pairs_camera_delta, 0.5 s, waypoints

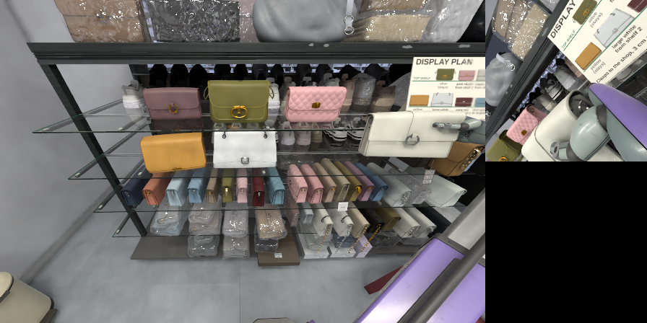R 607 -132 521, -97 -15 19, 24 -52 82, 46, tips 12 13 123, 19 78 123, -1 70 124, -13 71 119, -28 91 104. Base. Head -2 33. Camera 1348, 0 -84 -55

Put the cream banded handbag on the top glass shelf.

position x=-21 y=-100 z=+24 rotation rx=+2.1 ry=+7.4 rz=+8.9 grip=-15 thumb thumb_x=+3 thumb_y=+37 thumb_z=-12 index index_x=+1 index_y=-3 index_z=+0 middle middle_x=+5 middle_y=-28 middle_z=-12 ring ring_x=+1 ring_y=-3 ring_z=+0 little little_x=-1 little_y=-3 little_z=+1 | base forward=+0 left=+0 turn_left=+0.0 | head pan=-0.1 tilt=+0.0
